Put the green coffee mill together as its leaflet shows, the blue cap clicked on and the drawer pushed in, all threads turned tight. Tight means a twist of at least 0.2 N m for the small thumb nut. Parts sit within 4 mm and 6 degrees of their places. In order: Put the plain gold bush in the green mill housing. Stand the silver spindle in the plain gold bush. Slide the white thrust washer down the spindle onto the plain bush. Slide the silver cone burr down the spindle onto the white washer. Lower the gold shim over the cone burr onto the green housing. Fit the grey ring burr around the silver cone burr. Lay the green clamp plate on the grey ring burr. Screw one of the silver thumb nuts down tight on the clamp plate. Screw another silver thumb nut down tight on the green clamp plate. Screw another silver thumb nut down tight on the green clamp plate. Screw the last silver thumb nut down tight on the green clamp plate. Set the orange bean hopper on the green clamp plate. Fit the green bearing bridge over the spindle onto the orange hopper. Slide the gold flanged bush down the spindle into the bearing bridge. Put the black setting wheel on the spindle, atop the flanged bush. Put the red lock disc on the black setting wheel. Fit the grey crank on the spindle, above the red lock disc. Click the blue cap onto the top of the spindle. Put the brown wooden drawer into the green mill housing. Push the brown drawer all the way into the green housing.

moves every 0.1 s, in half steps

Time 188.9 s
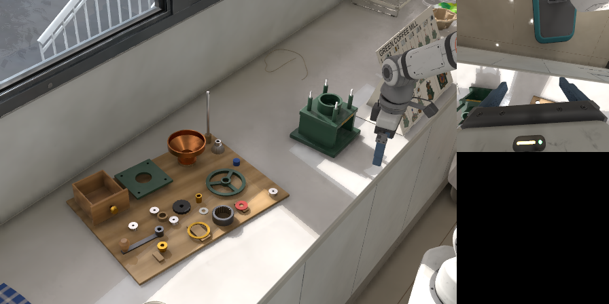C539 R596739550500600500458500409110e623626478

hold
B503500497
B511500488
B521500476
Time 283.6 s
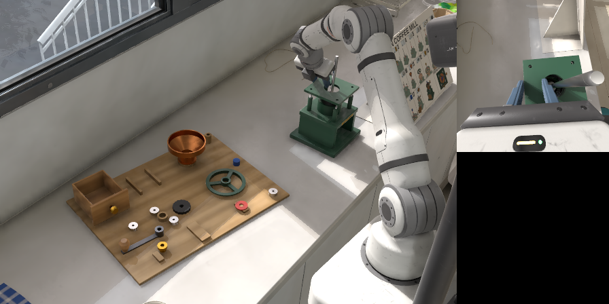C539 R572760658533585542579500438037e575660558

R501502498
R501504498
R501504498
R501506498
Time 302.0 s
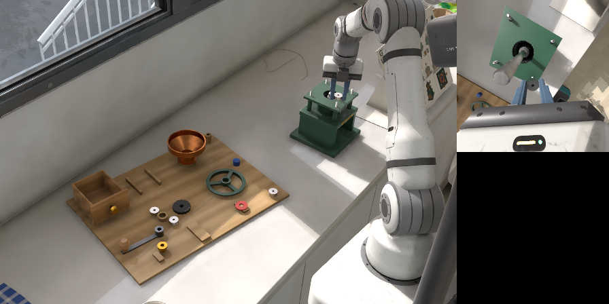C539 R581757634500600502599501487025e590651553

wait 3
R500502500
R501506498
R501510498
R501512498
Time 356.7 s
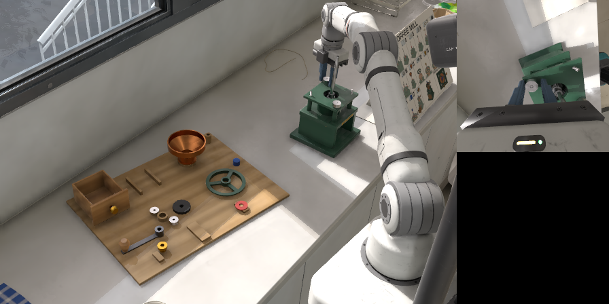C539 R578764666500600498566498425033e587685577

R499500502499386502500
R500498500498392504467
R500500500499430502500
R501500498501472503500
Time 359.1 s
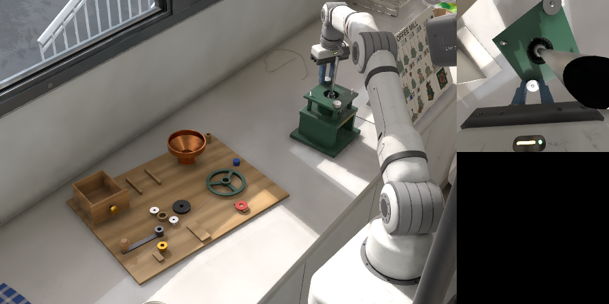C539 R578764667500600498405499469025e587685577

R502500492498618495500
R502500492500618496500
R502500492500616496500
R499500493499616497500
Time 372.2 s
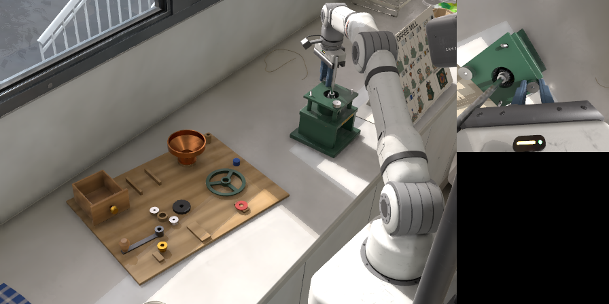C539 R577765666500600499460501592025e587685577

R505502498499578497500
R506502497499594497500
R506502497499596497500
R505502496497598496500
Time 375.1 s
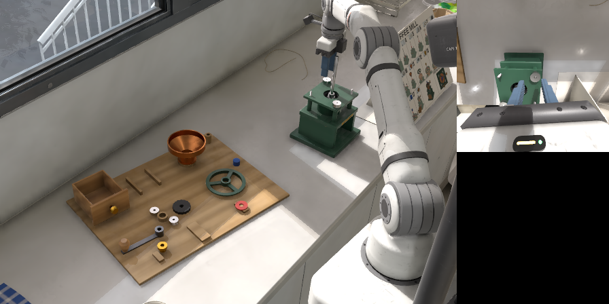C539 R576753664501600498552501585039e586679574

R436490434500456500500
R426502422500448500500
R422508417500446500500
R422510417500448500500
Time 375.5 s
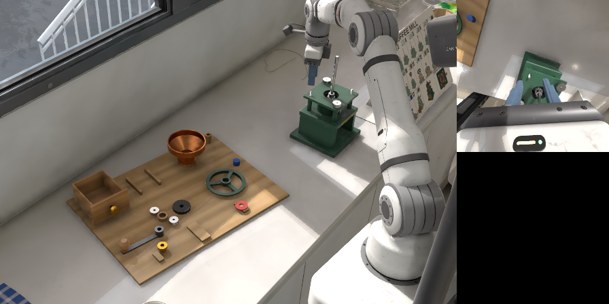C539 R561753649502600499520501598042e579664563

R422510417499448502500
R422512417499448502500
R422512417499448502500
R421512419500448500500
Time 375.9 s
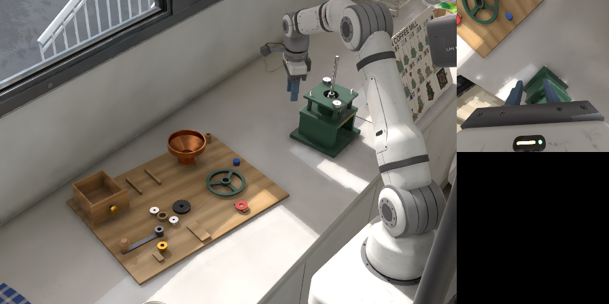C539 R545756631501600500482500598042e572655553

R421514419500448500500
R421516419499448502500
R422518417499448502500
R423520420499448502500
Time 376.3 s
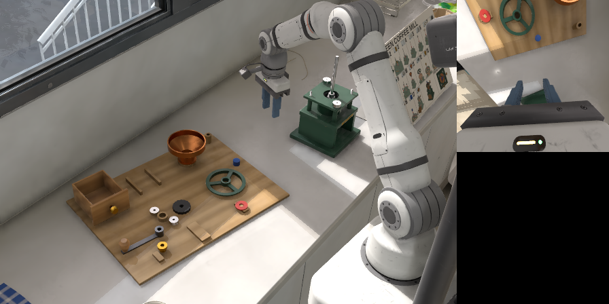C539 R528759614501600501446500584042e565650544

R423522420497446501500
R423524420497446501500
R423526420500446500500
R424526418500448500500
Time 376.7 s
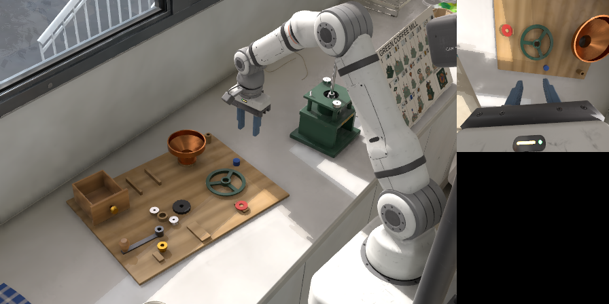C539 R512764597501600501418500557042e556649538

R423528420499448502500
R424530421497448501500
R424532421499448502500
R424534421499448502500
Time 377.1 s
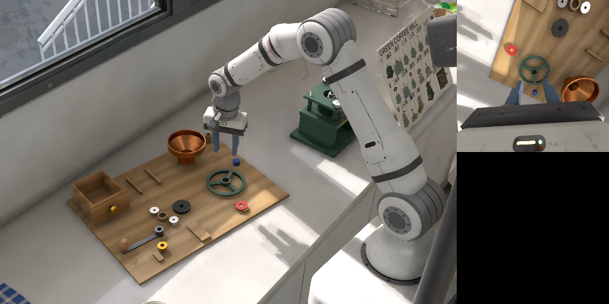C539 R496770581501600501403500522042e547651532

R424534421499446502500
R424534421498446499500
R426534422498446499500
R429534426499446502500
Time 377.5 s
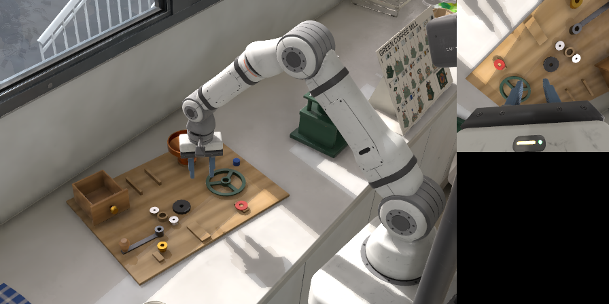C539 R480778564501600500401501483042e536656526

R434538433499450502500
R443544440500458500500
R451554451500472500500
R461562459
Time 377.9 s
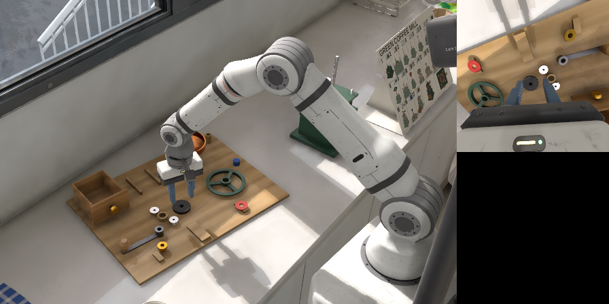C539 R467787551501600501411501454042e526663521

R472556471
R484542483
R493524492499500502500
R497514496
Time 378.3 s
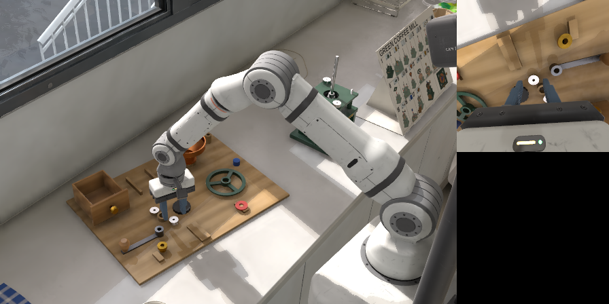C539 R463797547500600500411501453042e520669520

hold
hold
hold
hold
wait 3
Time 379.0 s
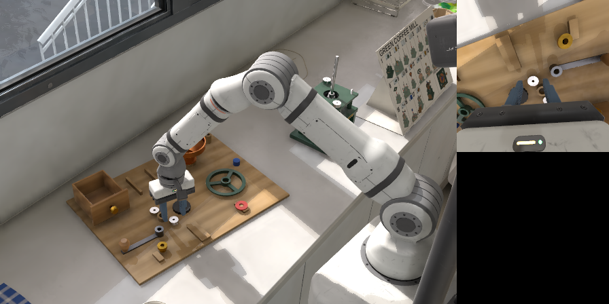C539 R463797547500600500411500454042e520670520

R500512500
R499522502
R496526503
R496522503
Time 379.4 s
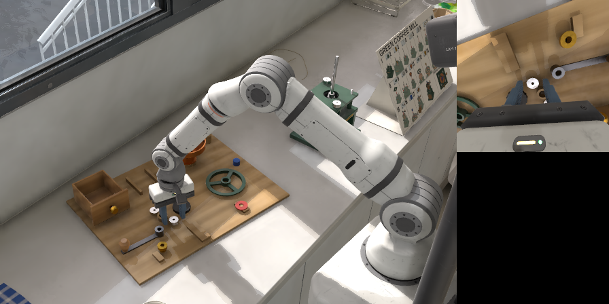C539 R462802547500600500411500454042e519672521

R500516500
R500510500
hold
hold
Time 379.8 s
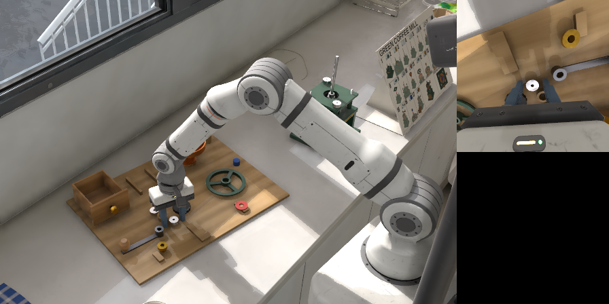C539 R462804547500600500411500454042e518674521

R501498498500502500460
R503498499500502500460
R500500500500500500460
R500500500
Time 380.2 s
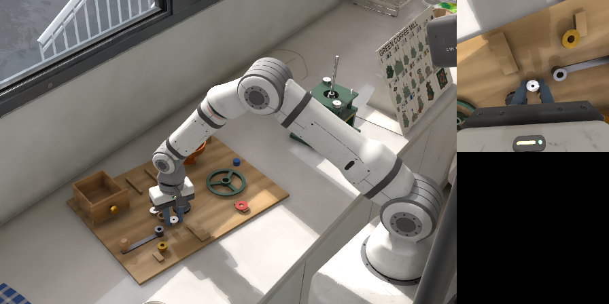C539 R462803547500600500411500454025e518674521

R500500500
hold
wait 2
R500488500
R502472501
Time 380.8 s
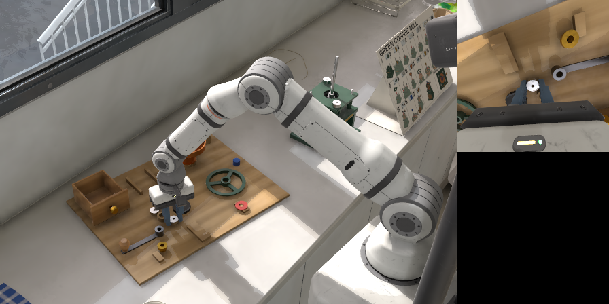C539 R462802547500600500411500454025e518674521

R509446509
R521430520500496500500
R536436535500476500500
R550454547498456499500
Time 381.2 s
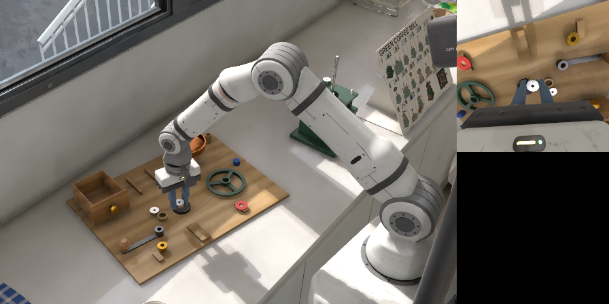C539 R468790553500600500417500444025e524665522

R563462561498446499500
R571460570500444500500
R578458575500442500500
R577458577500442500500
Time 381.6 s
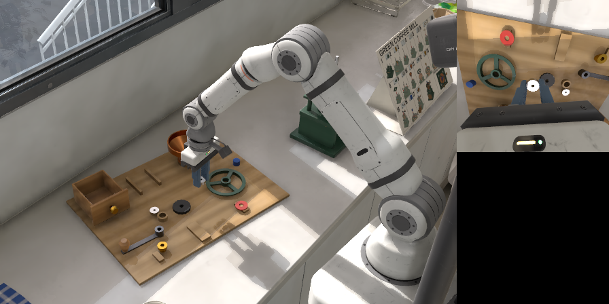C539 R483781567499600499446499416025e535658528

R577460577500442500500
R578460575500442500500
R579460574501442498500
R578458575499442497500
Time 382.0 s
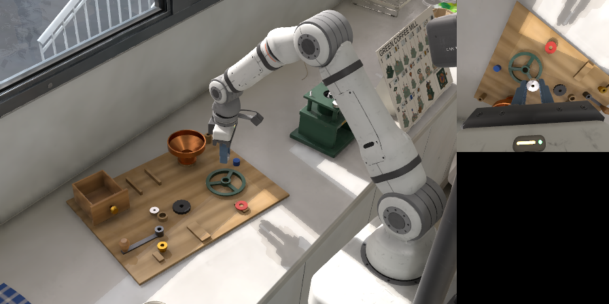C539 R499773583500600499486499401025e547652534

R578458575498442499500
R577458577500442500500
R578460575500442500500
R576460575501442498500
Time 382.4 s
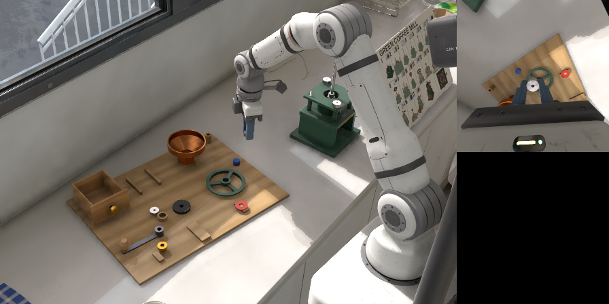C539 R515764599500600498527499404025e557649539

R575460576501442498500
R577458577500442500500
R578458575500442500500
R578460575500442500500
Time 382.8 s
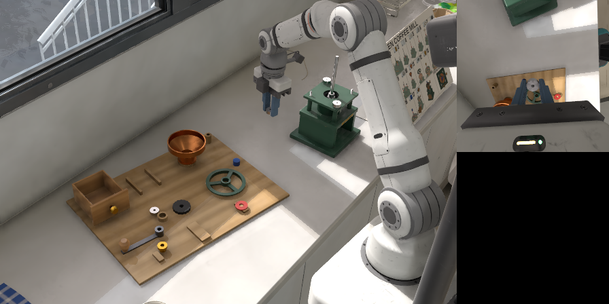C539 R532756615501600499564499423025e566649544

R576460575501442498500
R577460577501442498500
R577458577498442499500
R578460575498442499500
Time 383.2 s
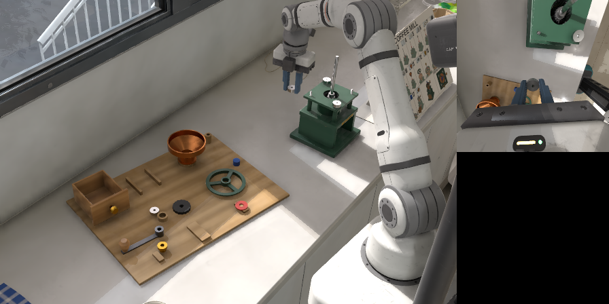C539 R548747631502600499590498457025e573651550

R573464571500442500500
R569470566500442500500
R559496559501452498500
R549526549501466498500
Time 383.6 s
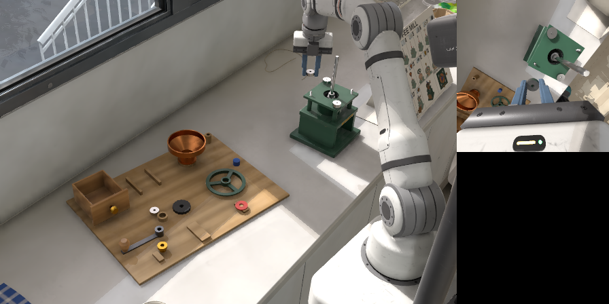C539 R561744645502600500600498493025e579657557

R528554529
R511566513502494501500
R501556503
R500536500
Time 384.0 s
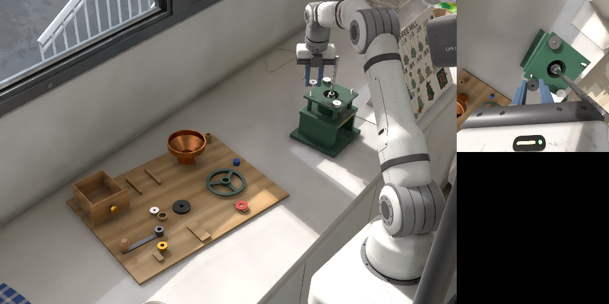C539 R564756648502600500600498498025e580662562

R501518498
R501508498
R500502500
hold
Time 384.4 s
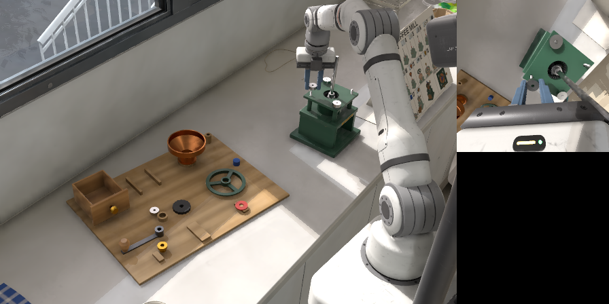C539 R564758647502600500600498497025e580663563

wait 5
R499502502
R498506504
R498508504
R499510502
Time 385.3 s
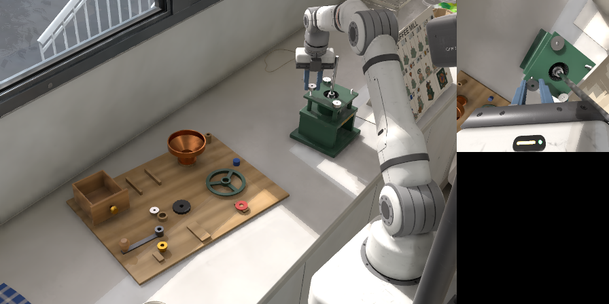C539 R564759648502600500600498497025e580664563

R500512500
R500512500
R500512500
R500510500
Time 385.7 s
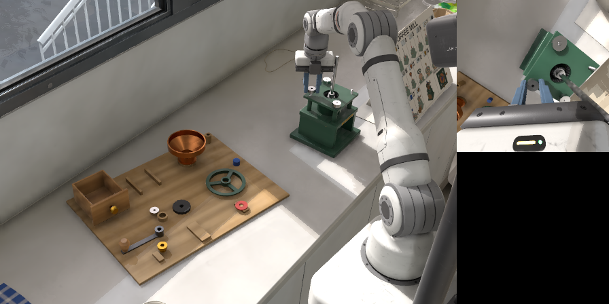C539 R564762648502600500600498497025e580665564

R500510500
R500510500
R501510498
R500506500
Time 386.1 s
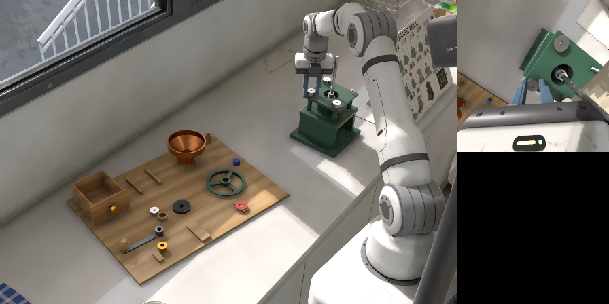C539 R564763648502600500600498497025e580666565

hold
hold
R501506498500546500500
R501506498503594499500
R501506498503614499500
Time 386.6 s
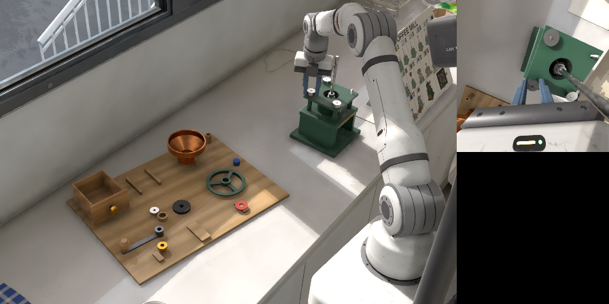C539 R563763648502600501594498466025e580666565

R501506498503616499500
R503506499502616501500
R503506499502616501500
R503506499503616499500
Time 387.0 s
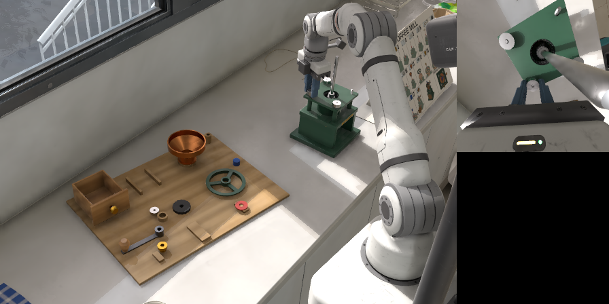C539 R563763648502600501539500408025e580666565

R504506497501616498500
R504506497503616499500
R502506496503618499500
R502506496503618499500
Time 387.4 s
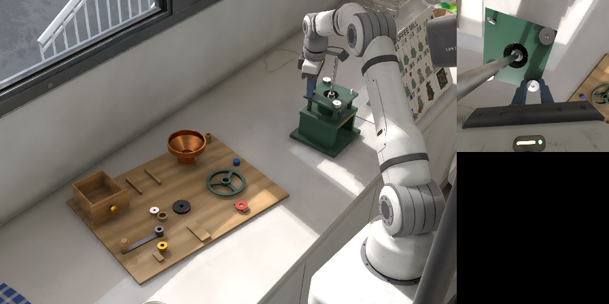C539 R563763648502600501458501409025e580666565

R502506496503616499500
R502506496503616499500
R502506496503616499500
R502506496503616499500
